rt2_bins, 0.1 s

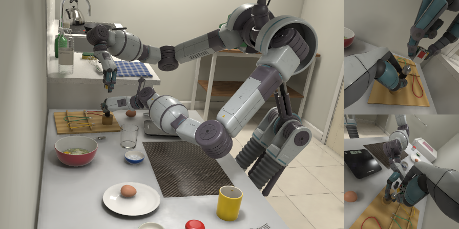R 733 -187 202, 1 0 -100, -31 95 0, 13, tips 21 35 153, 23 81 154, 9 56 79. L 732 -178 93, 29 -77 -57, -94 -35 0, 8, tips 23 -37 153, 24 -75 155, 9 -56 78. Base. Camera 853 1611 808, -23 -90 -37, -97 20 11

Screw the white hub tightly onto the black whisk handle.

0 128 128 128 127 128 129 255 128 128 128 128 128 128 128 128 128 128 128 128 128 128 128 255 128 128 128 128 128 128 128 128 128 128 128 128
